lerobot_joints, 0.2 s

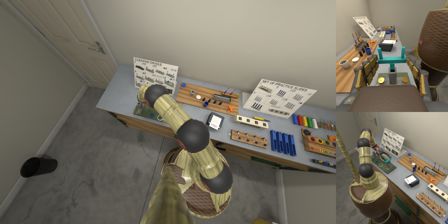R joints -56 53 34 62 -34 97 162, 409 283 162, 3 -95 -30, -100 -4 1, 89. Torso joints 409. Base. Camera 33 219 1015, 37 12 -92, 31 -95 0
{"j1.pos": -55.9, "j2.pos": 53.2, "j3.pos": 33.7, "j4.pos": 62.3, "j5.pos": -34.5, "j6.pos": 97.5, "j7.pos": 162.0, "grip.pos": 67, "t1.pos": 409.0, "forward.pos": 0.0, "left.pos": 0.0, "turn_left.pos": 0.0}

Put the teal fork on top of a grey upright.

{"j1.pos": -56.0, "j2.pos": 54.5, "j3.pos": 32.1, "j4.pos": 63.1, "j5.pos": -34.5, "j6.pos": 96.9, "j7.pos": 162.1, "grip.pos": 59, "t1.pos": 409.1, "forward.pos": 0.0, "left.pos": -0.1, "turn_left.pos": 0.0}
